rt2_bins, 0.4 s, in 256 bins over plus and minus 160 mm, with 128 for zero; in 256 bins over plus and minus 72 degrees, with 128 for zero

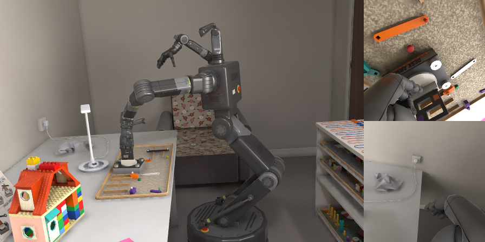R 462 -226 478, -5 41 -91, 99 12 0, 96, tips 15 -12 123, 21 106 124, 4 106 125, -13 107 122, -28 104 102. L 366 486 127, -45 89 -4, -1 3 100, 69, tips 17 11 123, 16 -103 125, 6 -44 74, -10 -40 66, -21 -39 60. Base. Camera -648 1992 696, 41 -88 -24, -91 -40 -7

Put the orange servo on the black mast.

0 128 128 128 128 128 128 0 128 128 128 128 128 128 128 128 128 128 128 128 128 128 128 126 130 129 124 125 126 88 128 120 129 128 133 129 128 128 128 128 128 128 128 128 128 128 128 128
